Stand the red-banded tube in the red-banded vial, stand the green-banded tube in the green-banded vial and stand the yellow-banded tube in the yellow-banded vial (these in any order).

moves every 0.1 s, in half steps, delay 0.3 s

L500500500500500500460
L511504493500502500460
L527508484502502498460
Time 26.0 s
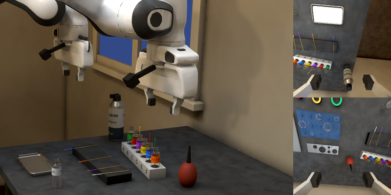C513 R511572534500600500443500582080e425498453 L443573626500600500443500582080e330499593

L549516471503504495500
L567524460505508493500
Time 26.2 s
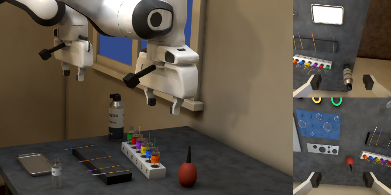C513 R511572534500600500443500582080e425498453 L444573626500600500443500582080e330499593

L582528453506510490460
L585530450506510489474
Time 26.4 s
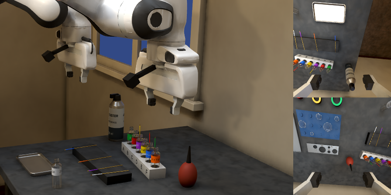C513 R511572534500600500443500582080e425498453 L447574624501600501443500582079e332499593

L587528448504510489500
L587530448504510489500
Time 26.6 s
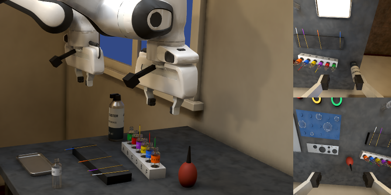C513 R511572534500600500443500582080e425498453 L456577619504600502446500584037e337501594

L589530449506510489500
L587528448506510489500
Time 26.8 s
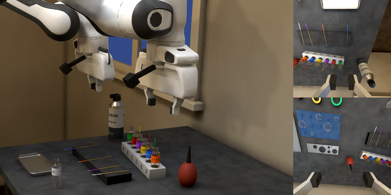C513 R511572535500600500443500582080e425498453 L465580613508600504450501586022e343504595

L589528447506510489500
L589530447506510489500
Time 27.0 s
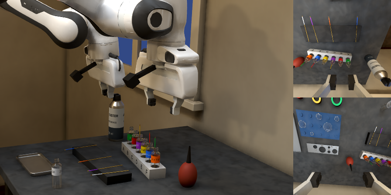C513 R511572534500600500443500582080e425498453 L475583608511599505453501588022e350508595

L585532450506508490500
L581532451504508491500
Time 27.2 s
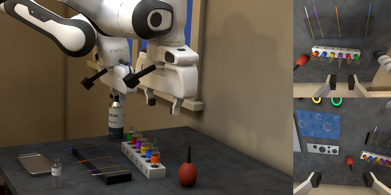C513 R511572534500600500443500582080e425498453 L484586602515599507456501590022e357512594

L566532463504508491500
L540534477503506493500
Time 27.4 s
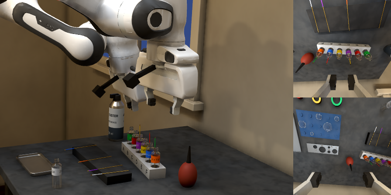C513 R511572534500600500443500582080e425498453 L494589596518598508459500591022e364518593

L518526490
L507516496
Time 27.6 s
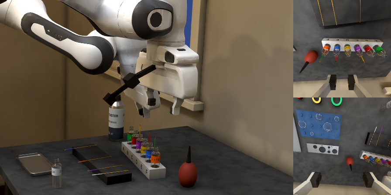C513 R511572535500600500443500582080e425498453 L502593591521597509462500593022e371526592

hold
hold
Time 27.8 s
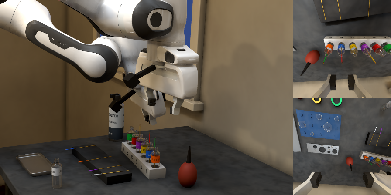C513 R511572534500600500443500582080e425498453 L505597590523597509464500593022e375531591

hold
hold
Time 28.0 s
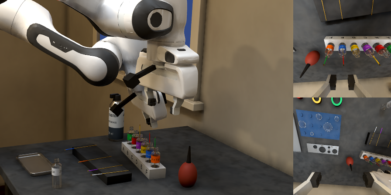C513 R511572534500600500443500582080e425498453 L506598589523597509464500593022e376532590

hold
L500500502
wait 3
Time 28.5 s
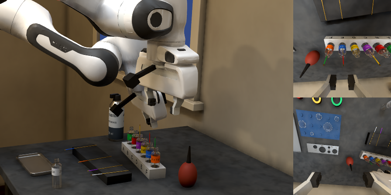C513 R511572534500600500443500582080e425498453 L506598589524597509464500593022e376532590

L496512501
L494526501
L497540503
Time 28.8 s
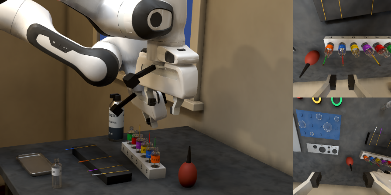C513 R511572534500600500443500582080e425498453 L506598590524597509464500593022e376532590

L498542500
L498536500
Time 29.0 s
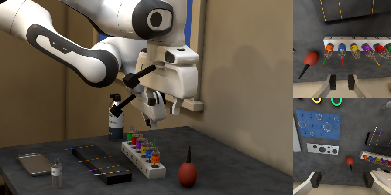C513 R511572534500600500443500582080e425498453 L506600590524597509464500593022e375532591

L500524500500500498478
L500514500
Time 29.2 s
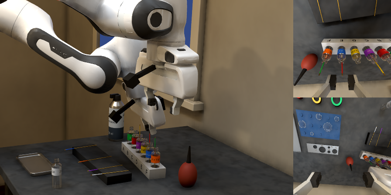C513 R511572534500600500443500582080e425498453 L505604590523597509464500593022e376532591

L500506500
hold
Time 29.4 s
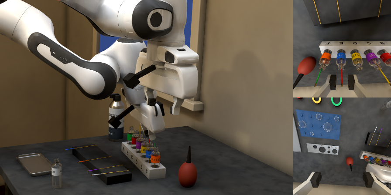C513 R511572534500600500443500582080e425498453 L505608590524597509464500593022e376533591

hold
hold
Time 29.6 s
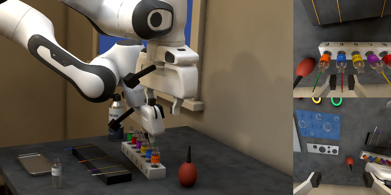C513 R511572534500600500443500582080e425498453 L505609590524597509464500593022e377533591

hold
hold
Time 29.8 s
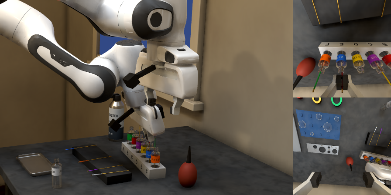C513 R511572534500600500443500582080e425498453 L505609590524597509464500593002e377534591

hold
hold
hold
L502502500
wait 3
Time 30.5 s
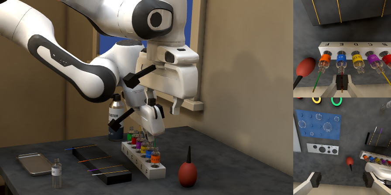C513 R511572534500600500443500582080e425498453 L505609590524597509464500593001e377533591

L500482500
L500458500
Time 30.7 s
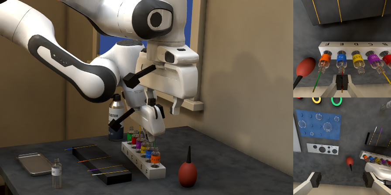C513 R511572534500600500443500582080e425498453 L505609590524597509464500593001e377534591

L500428500
L500416500
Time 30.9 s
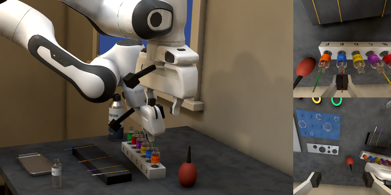C513 R511572534500600500443500582080e425498453 L505609590524597509464500593001e377534591

L498408502
L497408507
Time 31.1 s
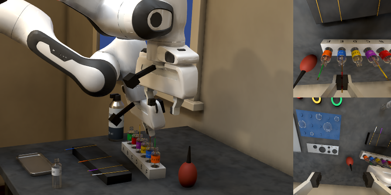C513 R511572534500600500443500582080e425498453 L505603590525597509464500593001e376532591

L489422533500500502500
L479446562
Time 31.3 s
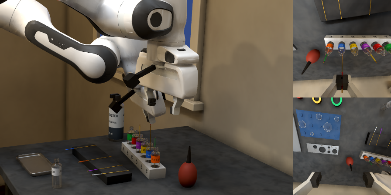C513 R511572534500600500443500582080e425498453 L505593590525596509464500593001e374530591

L470472587499500504500
L467492591497500505500
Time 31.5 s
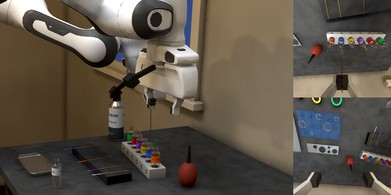C513 R511572534500600500443500582080e425498453 L505583591525596509464500593001e373528590

L469512591
L471522582498498502500
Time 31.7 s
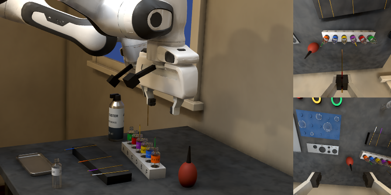C513 R511572534500600500443500582080e425498453 L502578599524597509464500593001e371525592

L481530553
L491530523500500502500
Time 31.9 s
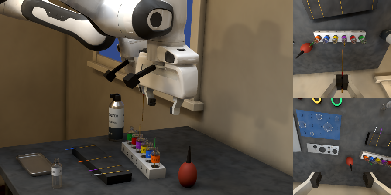C513 R511572534500600500443500582080e425498453 L499578609522597508464500593001e368523596

L497524505
L498516502
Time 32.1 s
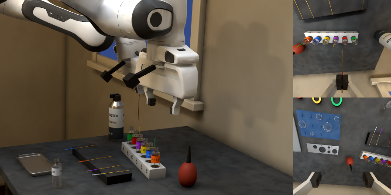C513 R511572534500600500443500582080e425498453 L496581618521597508463500593001e366521599

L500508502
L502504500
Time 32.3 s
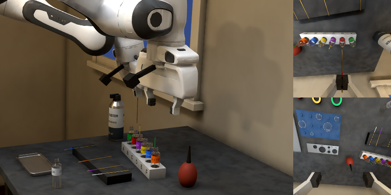C513 R511572534500600500443500582080e425498453 L495584619521598508464500593001e366521600

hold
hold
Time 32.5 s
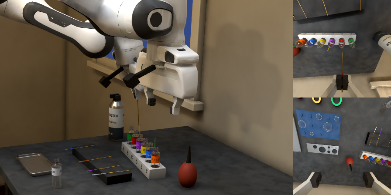C513 R511572535500600500443500582080e425498453 L495586619521598508464500593001e366522600

hold
L500498498497500507500
L497496497494500511500
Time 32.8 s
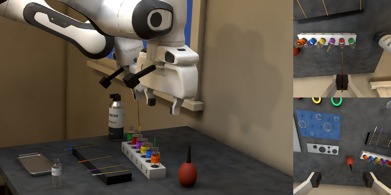C513 R511572534500600500443500582080e425498453 L495586619521598508464500593001e366522600

L497500497496500511500
L498502498497500507500
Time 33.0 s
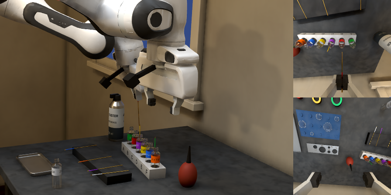C513 R511572534500600500443500582080e425498453 L495586619520598508464500593001e366522600

L502504498
L500504500
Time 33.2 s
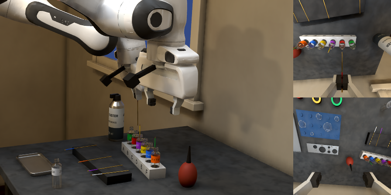C513 R511572534500600500443500582080e425498453 L495585619515599506464500593001e368523600

L500502500
hold
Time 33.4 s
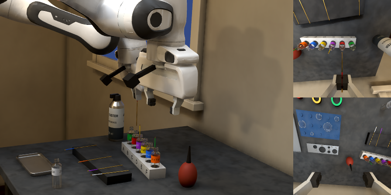C513 R511572534500600500443500582080e425498453 L495586619514599505464500593001e369524600

hold
hold
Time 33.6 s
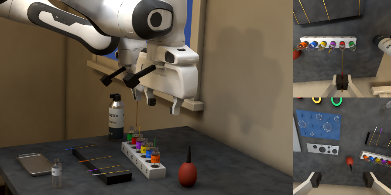C513 R511572534500600500443500582080e425498453 L495586619513599505464500593001e369525601

L500508500
L498516500
L498524500
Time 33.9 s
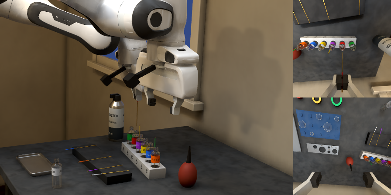C513 R511572534500600500443500582080e425498453 L495586619514599505464500593001e369525601

L500526500
L500540500
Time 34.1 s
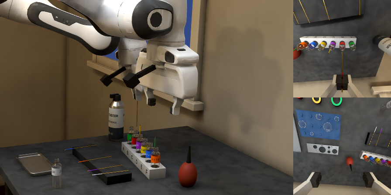C513 R511572534500600500443500582080e425498453 L495587619514599505464500593001e369525601

L500556500
L500566500
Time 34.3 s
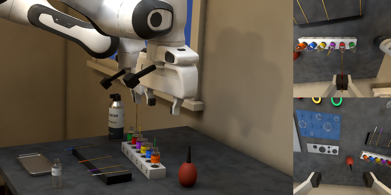C513 R511572534500600500443500582080e425498453 L494589619514599505464500593001e369525601

L500568500
L500552500
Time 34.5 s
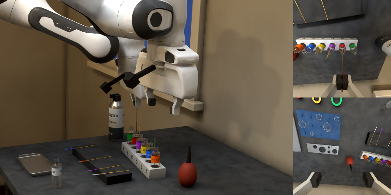C513 R511572534500600500443500582080e425498453 L494593619513599505464500593001e370526601

L500534500
L500516500
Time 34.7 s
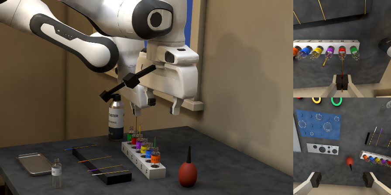C513 R511572534500600500443500582080e425498453 L495600619513599505464500593001e371527601

hold
hold
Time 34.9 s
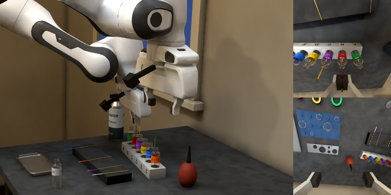C513 R511572534500600500443500582080e425498453 L494607619513599505464500593001e372529602

hold
L500500500500500500521
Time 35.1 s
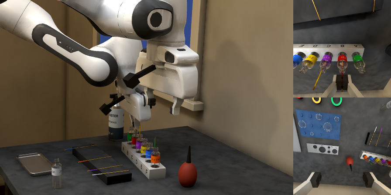C513 R511572534500600500443500582080e425498453 L495609619513599505464500593001e372530602

hold
hold
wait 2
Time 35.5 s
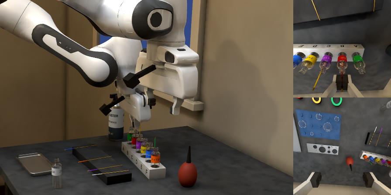C513 R511572534500600500443500582080e425498453 L494609619514599505464500593001e372529602

hold
L500490500
